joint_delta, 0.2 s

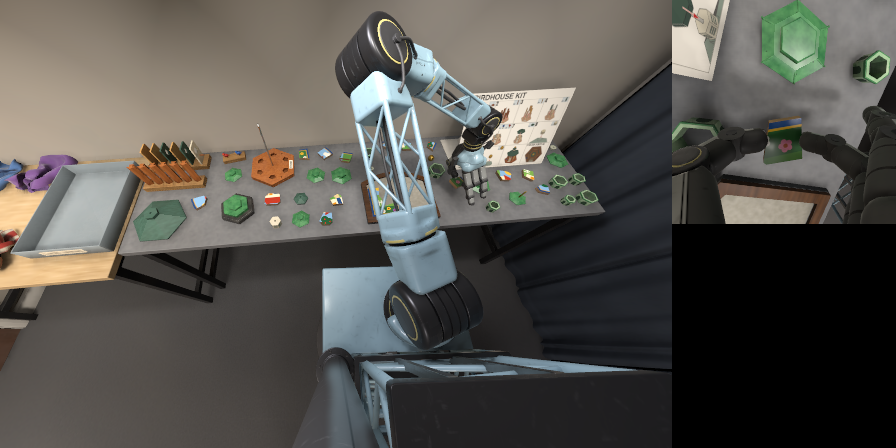R joints -20 59 -66 113 55 49 88, 567 -327 57, -12 -20 -97, -93 -32 18, 34, tips 0 -30 158, 30 100 174, 0 27 160, -30 110 169. Torso joints 472. Base. Head -2 63. Camera 4 201 803, 45 -1 -89, -3 -100 0

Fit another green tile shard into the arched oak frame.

R498438540548494413316485t500503499i500500499m500495498r500501499 B500500500 E501500
